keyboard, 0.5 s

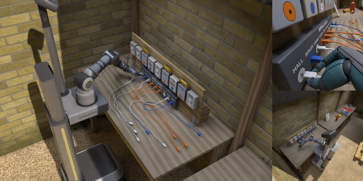R 18 1256 1766, 71 61 36, 45 -1 -89, 4, tips 12 26 105, 14 48 106, 6 37 54. Base. Camera 1318, -1 63 78, 100 1 0

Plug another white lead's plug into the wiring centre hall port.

> d10 f1 w9 x4 thumb 2 14 -8 index 3 -14 -10 middle 0 1 -1
